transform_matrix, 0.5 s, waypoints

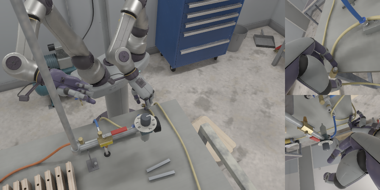R 441 -451 1206, 97 16 18, 4 66 -75, 6, tips 17 31 137, 24 71 138, 5 36 98, -11 30 88. L 431 -188 943, -3 11 -99, -100 -10 2, 11, tips 16 -28 136, 25 -74 138, 6 -37 98, -11 -30 88. Camera 891 -684 1754, -46 49 -74, 72 69 2
right matrix: 0.239 0.035 0.970 0.441 -0.733 0.663 0.156 -0.451 -0.638 -0.748 0.184 1.206; gripper: 0.006; thumb: 0.017 0.031 0.137; index: 0.024 0.071 0.138; middle: 0.005 0.036 0.098; ring: -0.011 0.030 0.088
left matrix: 0.094 -0.995 -0.027 0.431 -0.990 -0.096 0.107 -0.188 -0.109 0.017 -0.994 0.943; gripper: 0.011; thumb: 0.016 -0.028 0.136; index: 0.025 -0.074 0.138; middle: 0.006 -0.037 0.098; ring: -0.011 -0.030 0.088

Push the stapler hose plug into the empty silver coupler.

right matrix: 0.238 0.035 0.971 0.441 -0.733 0.663 0.156 -0.451 -0.638 -0.748 0.184 1.206; thumb: 0.017 0.031 0.136; middle: 0.005 0.037 0.099; ring: -0.011 0.030 0.087
left matrix: 0.066 -0.998 -0.015 0.432 -0.993 -0.067 0.098 -0.186 -0.099 0.008 -0.995 0.943; gripper: 0.006; thumb: 0.016 -0.032 0.136; index: 0.024 -0.070 0.138; middle: 0.005 -0.037 0.099
